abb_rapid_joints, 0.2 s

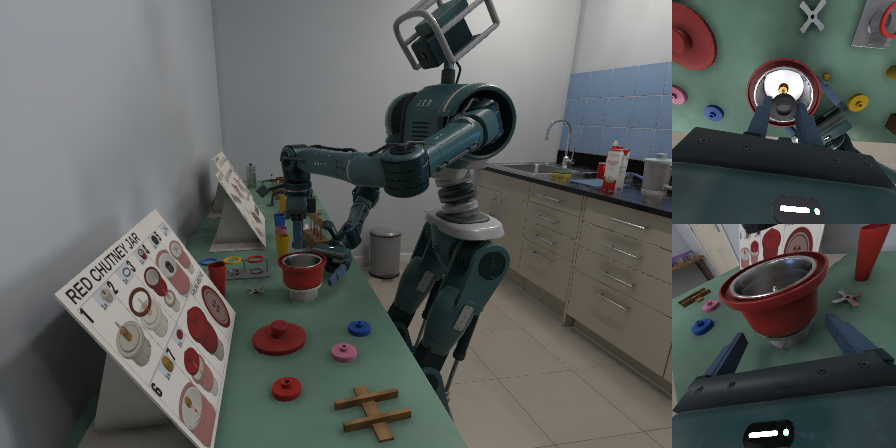R joints 25 14 -74 85 -42 -20 -105, 440 132 42, 64 72 -27, 74 -67 -1, 110. L joints 70 38 -78 96 75 -91 -133, 477 164 152, 0 0 -100, -17 -99 0, 33. Torso joints 444. Base. Camera 557 1110 463, -18 -95 -27, -98 18 0
T_ROB_R: MoveAbsJ [25.2,13.8,-74.2,85.2,-42.1,-19.9,-104.6], vmax, fine, tool0;
T_ROB_R: g_MoveTo 110.0;
T_ROB_L: MoveAbsJ [70.4,37.6,-77.7,95.7,74.7,-91.5,-133.3], vmax, fine, tool0;
T_ROB_L: g_MoveTo 32.8;
Set_torso [443.8];
Set_base [0.0,0.0,0.0];

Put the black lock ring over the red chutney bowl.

T_ROB_R: MoveAbsJ [26.1,9.4,-72.9,78.5,-43.7,-17.4,-103.5], vmax, fine, tool0;
T_ROB_L: MoveAbsJ [69.2,37.4,-76.0,95.7,73.8,-92.4,-109.7], vmax, fine, tool0;
T_ROB_L: g_MoveTo 19.7;
Set_base [0.0,0.1,0.0];
